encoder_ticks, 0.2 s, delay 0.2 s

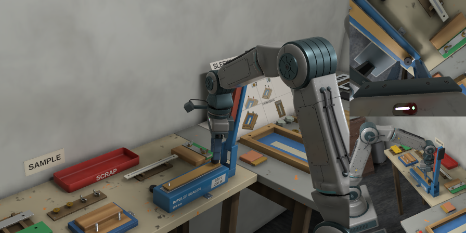R joints 0 22 -10 99 4 59 112, 551 -64 103, 1 0 -100, 84 -55 1, 40. Torso joints 383. Camera -312 742 727, 73 -55 -40, -59 -81 3
2045,2294,1936,3178,2095,2719,3323,40,383

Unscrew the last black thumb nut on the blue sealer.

2042,2299,1931,3184,2098,2710,3340,40,382
